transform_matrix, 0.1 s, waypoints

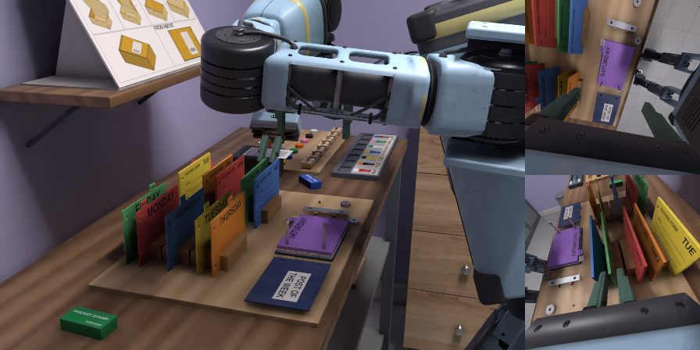R 497 -195 957, -1 77 -64, 100 1 0, 17. L 336 20 1091, 0 0 -100, -100 -1 0, 110. Base. Camera 73 1080 1357, 31 -90 -31, -95 -32 0
right matrix: -0.003 1.000 -0.008 0.497 0.643 0.008 0.766 -0.195 0.766 -0.003 -0.643 0.957; gripper: 0.017
left matrix: 0.007 -1.000 0.001 0.336 -1.000 -0.007 0.002 0.020 -0.002 -0.001 -1.000 1.091; gripper: 0.110
base: 0.000 0.000 0.000

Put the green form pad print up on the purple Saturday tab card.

right matrix: -0.003 1.000 -0.008 0.496 0.639 0.009 0.769 -0.177 0.769 -0.003 -0.639 0.943
left matrix: 0.011 -1.000 -0.009 0.336 -1.000 -0.011 -0.004 0.020 0.004 0.009 -1.000 1.091
